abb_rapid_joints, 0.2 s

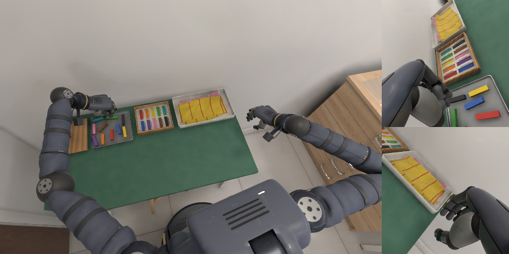R joints 87 92 -83 137 -115 53 -141, 441 -302 172, 17 4 -98, 95 25 17, 25, tips 15 27 125, 21 67 125, 4 67 125, -12 67 121, -28 69 109. L joints 86 42 -77 51 116 -80 -74, 654 299 147, 7 1 -100, -17 98 -1, 0, tips 21 -44 80, 17 -48 124, 6 -43 74, -10 -40 66, -22 -39 60. Torso joints 588. Base. Camera 110 105 924, 45 -16 -88, -28 -96 3
T_ROB_R: MoveAbsJ [86.6,91.8,-82.5,136.7,-114.6,53.4,-141.0], vmax, fine, tool0;
T_ROB_R: g_MoveTo 24.9;
T_ROB_R: Set_thumb [15.0,26.9,124.5];
T_ROB_R: Set_index [20.9,66.9,125.0];
T_ROB_R: Set_middle [3.9,66.7,125.4];
T_ROB_R: Set_ring [-12.3,67.2,121.3];
T_ROB_R: Set_little [-27.7,69.1,109.3];
T_ROB_L: MoveAbsJ [85.9,41.9,-77.4,51.4,115.8,-80.3,-73.7], vmax, fine, tool0;
T_ROB_L: g_MoveTo 0.0;
T_ROB_L: Set_thumb [21.2,-44.1,80.2];
T_ROB_L: Set_index [17.2,-47.6,124.5];
T_ROB_L: Set_middle [6.0,-43.4,74.4];
T_ROB_L: Set_ring [-9.7,-39.9,65.9];
T_ROB_L: Set_little [-22.1,-39.1,59.8];
Set_torso [587.6];
Set_base [0.0,0.0,0.0];

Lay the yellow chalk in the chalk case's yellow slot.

T_ROB_R: MoveAbsJ [86.6,92.4,-82.5,136.9,-114.4,53.3,-141.3], vmax, fine, tool0;
T_ROB_R: Set_thumb [15.4,26.3,124.0];
T_ROB_R: Set_middle [3.9,66.7,125.3];
T_ROB_R: Set_little [-27.6,69.3,109.3];
T_ROB_L: MoveAbsJ [85.8,42.5,-77.3,52.1,115.8,-80.3,-73.5], vmax, fine, tool0;
T_ROB_L: Set_thumb [22.1,-44.9,80.9];
T_ROB_L: Set_index [17.1,-47.0,124.5];
T_ROB_L: Set_middle [5.8,-43.8,74.3];
T_ROB_L: Set_ring [-9.8,-39.9,65.8];
T_ROB_L: Set_little [-22.1,-39.1,59.7];
Set_base [0.0,0.0,-0.5];
